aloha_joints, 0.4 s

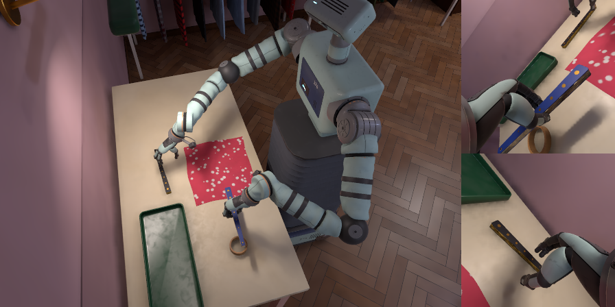R joints 67 17 -58 55 53 -67 67, 643 -30 66, 0 0 -100, 99 13 0, 50, tips 13 8 105, 18 71 106, 3 70 105. L joints 18 57 -23 123 58 -89 73, 446 283 100, 0 0 -100, -100 1 0, 13, tips 12 -25 104, 17 -50 106, 3 -50 105. Torso joints 287. Base. Camera 572 755 1133, -14 -57 -81, -97 24 0
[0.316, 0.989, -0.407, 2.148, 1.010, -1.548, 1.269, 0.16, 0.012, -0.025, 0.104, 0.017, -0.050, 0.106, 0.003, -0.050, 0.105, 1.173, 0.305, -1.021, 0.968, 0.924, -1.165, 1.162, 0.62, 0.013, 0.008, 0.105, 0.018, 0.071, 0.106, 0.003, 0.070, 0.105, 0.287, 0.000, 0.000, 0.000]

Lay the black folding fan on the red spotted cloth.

[0.314, 0.991, -0.407, 2.166, 1.009, -1.565, 1.285, 0.00, 0.014, -0.043, 0.098, 0.016, -0.037, 0.101, 0.004, -0.045, 0.103, 1.163, 0.323, -1.019, 1.004, 0.921, -1.177, 1.177, 0.62, 0.013, 0.008, 0.105, 0.018, 0.071, 0.106, 0.003, 0.070, 0.105, 0.287, 0.039, 0.031, -0.007]
